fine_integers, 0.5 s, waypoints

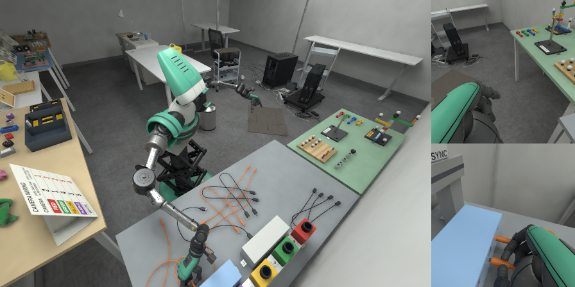R 476 -705 823, 37 -27 -89, -57 -82 1, 0, tips 17 36 106, 19 56 108, 7 45 62, -10 43 56, -22 42 51. L 441 471 992, 45 -21 -87, -44 -90 -1, 72, tips 15 12 123, 15 -106 124, 6 -43 75, -10 -40 66, -21 -39 60. Base. Camera 595 -815 1748, -27 69 -68, 92 38 2
47551,-70467,82288,27834,-8717,6731,0,1709,3608,10597,1853,5572,10833,663,4512,6241,-1048,4278,5588,-2194,4190,5111,44054,47081,99221,28588,-6647,7586,7164,1548,1222,12299,1505,-10571,12366,575,-4314,7491,-989,-3982,6564,-2135,-3884,5984,0,0,0

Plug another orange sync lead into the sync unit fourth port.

48866,-70928,82311,27847,-8698,6793,47,2141,5701,9257,2358,3451,9218,661,4512,6219,-1070,4312,5567,-2129,4108,5131,44168,47011,99201,28597,-6649,7566,7132,1543,1229,12296,1481,-10541,12348,584,-4334,7530,-987,-3980,6638,-2105,-3874,6032,-7,3,-1
